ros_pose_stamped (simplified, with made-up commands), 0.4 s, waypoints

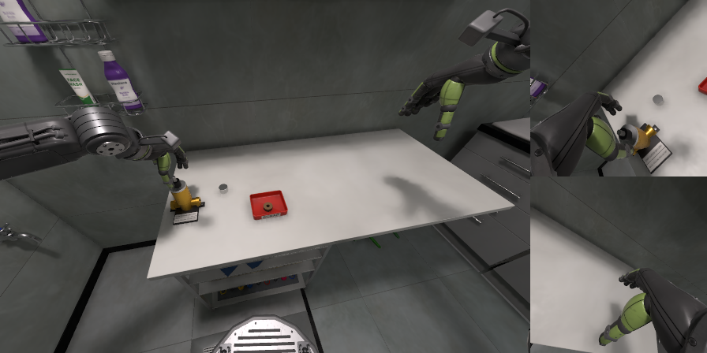R 474 -364 307, 0 0 -100, 100 0 0, 96, tips 15 -12 123, 21 106 124, 4 106 125, -13 107 122, -28 104 102. L 484 246 147, 0 -1 -100, -100 6 0, 66, tips 15 -6 124, 24 -87 126, 6 -87 125, -10 -41 61, -22 -40 56. Camera 103 -2 494, 72 -1 -69, -2 -100 0
right_pose: {position: {x: 0.4739, y: -0.3638, z: 0.3069}, orientation: {x: -0.707, y: -0.707, z: 0.001, w: 0.001}}
right_gripper: {position: 0.0960}
right_thumb: {thumb_x: 0.0149, thumb_y: -0.0120, thumb_z: 0.1231}
right_index: {index_x: 0.0211, index_y: 0.1056, index_z: 0.1242}
right_middle: {middle_x: 0.0040, middle_y: 0.1063, middle_z: 0.1253}
right_ring: {ring_x: -0.0125, ring_y: 0.1067, ring_z: 0.1216}
right_little: {little_x: -0.0281, little_y: 0.1044, little_z: 0.1022}
left_pose: {position: {x: 0.4839, y: 0.2459, z: 0.1467}, orientation: {x: 0.686, y: -0.728, z: 0.005, w: 0.002}}
left_gripper: {position: 0.0665}
left_thumb: {thumb_x: 0.0148, thumb_y: -0.0058, thumb_z: 0.1244}
left_index: {index_x: 0.0242, index_y: -0.0875, index_z: 0.1256}
left_middle: {middle_x: 0.0058, middle_y: -0.0871, middle_z: 0.1254}
left_ring: {ring_x: -0.0100, ring_y: -0.0405, ring_z: 0.0612}
left_little: {little_x: -0.0217, little_y: -0.0396, little_z: 0.0561}

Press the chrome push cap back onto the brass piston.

right_pose: {position: {x: 0.4745, y: -0.3645, z: 0.3064}, orientation: {x: -0.707, y: -0.707, z: 0.001, w: 0.001}}
left_pose: {position: {x: 0.5416, y: 0.1523, z: 0.0516}, orientation: {x: 0.698, y: -0.716, z: -0.001, w: -0.003}}
left_gripper: {position: 0.0678}
left_thumb: {thumb_x: 0.0149, thumb_y: -0.0050, thumb_z: 0.1243}
left_index: {index_x: 0.0242, index_y: -0.0874, index_z: 0.1256}
left_middle: {middle_x: 0.0058, middle_y: -0.0880, middle_z: 0.1254}
left_ring: {ring_x: -0.0100, ring_y: -0.0404, ring_z: 0.0655}
left_little: {little_x: -0.0210, little_y: -0.0389, little_z: 0.0591}
